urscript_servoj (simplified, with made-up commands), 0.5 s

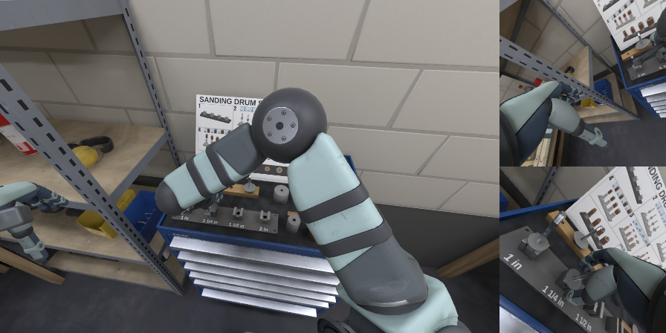R joints 132 -6 48 103 65 -6 42, 499 -62 54, -1 -1 -100, 84 -55 0, 49, tips 13 7 104, 20 69 106, 5 68 106, -8 34 50. L joints 169 45 60 126 73 -23 -12, 399 199 272, 1 -1 -100, -100 0 -1, 81, tips 13 10 103, 18 -89 104, 3 -89 105, -11 -90 102. Torso joints 770. Base. Camera 130 -31 548, 67 -29 -68, -39 -92 0
right: servoj([2.3098, -0.1110, 0.8397, 1.8053, 1.1330, -0.1128, 0.7344])
right: rq_move(99)
right: set_thumb([0.013, 0.007, 0.104])
right: set_index([0.020, 0.069, 0.106])
right: set_middle([0.005, 0.068, 0.106])
right: set_ring([-0.008, 0.034, 0.050])
left: servoj([2.9438, 0.7793, 1.0445, 2.2024, 1.2774, -0.3997, -0.2178])
left: rq_move(0)
left: set_thumb([0.013, 0.010, 0.103])
left: set_index([0.018, -0.089, 0.104])
left: set_middle([0.003, -0.089, 0.105])
left: set_ring([-0.011, -0.090, 0.102])
set_torso([0.770])
set_base([0.000, 0.000, 0.0000])

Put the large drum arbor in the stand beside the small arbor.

right: servoj([2.4111, -0.0604, 0.7700, 1.7306, 1.2075, -0.3213, 0.7662])
right: rq_move(81)
right: set_thumb([0.013, 0.005, 0.104])
right: set_index([0.020, 0.073, 0.106])
right: set_middle([0.005, 0.073, 0.106])
right: set_ring([-0.008, 0.033, 0.055])
left: servoj([2.9439, 0.7816, 1.0437, 2.2038, 1.2774, -0.3986, -0.2184])
set_base([0.000, 0.000, 0.0003])
